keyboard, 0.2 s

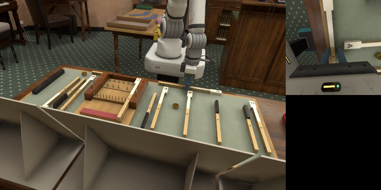R 236 496 844, 0 100 1, -24 1 -97, 27. Base. Camera 529, 2 55 83, 100 -4 0

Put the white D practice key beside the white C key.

> x27
